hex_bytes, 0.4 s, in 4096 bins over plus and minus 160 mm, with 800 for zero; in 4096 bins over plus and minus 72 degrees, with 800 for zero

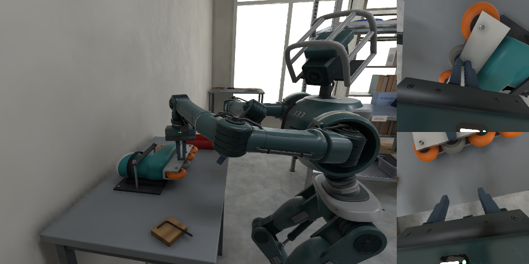R 84 328 728, -50 86 11, 20 -1 98, 63. L -67 341 757, 0 100 0, -100 0 -3, 8. Base. Camera 438, 0 30 95, 100 1 0

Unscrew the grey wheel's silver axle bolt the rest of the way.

8008008008008008006D97FF7F87FF7FB7FEB32C99800800800
